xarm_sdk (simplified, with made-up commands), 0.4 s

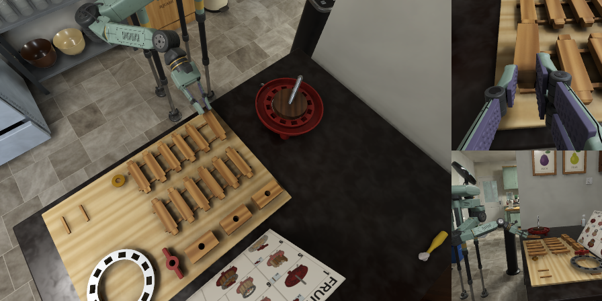R 681 -162 842, 87 3 -49, 3 -100 -1, 19. Base. Camera 1126 -355 1551, -34 22 -91, 53 85 0
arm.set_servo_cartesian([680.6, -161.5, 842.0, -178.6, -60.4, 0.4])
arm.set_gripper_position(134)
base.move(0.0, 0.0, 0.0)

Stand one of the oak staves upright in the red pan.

arm.set_servo_cartesian([730.0, -95.2, 896.5, -179.6, -39.7, -18.1])
arm.set_gripper_position(0)
base.move(0.1, -0.1, 0.0)
